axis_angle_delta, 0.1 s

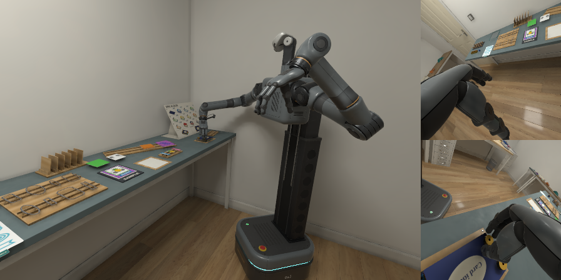R 406 -455 838, 0 0 -100, 25 97 0, 25, tips 17 26 123, 25 68 124, 6 67 125, -13 41 66. L 385 467 1175, 0 0 -100, -100 0 0, 96, tips 17 13 122, 29 -106 123, 6 -107 125, -18 -107 121. Base. Camera 764 1084 1257, -25 -93 -27, -97 25 3

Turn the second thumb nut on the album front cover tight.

right position: 0.1 0.1 -0.1; rotation: -0.11 0.54 -0.84 0.1; gripper: 2.2; thumb: 0.0 0.3 0.1; index: 0.0 -0.1 0.0; middle: 0.0 -0.4 0.0; ring: 0.0 0.0 0.0
left position: 0.0 0.0 0.0
base: 0.0 0.0 0.0
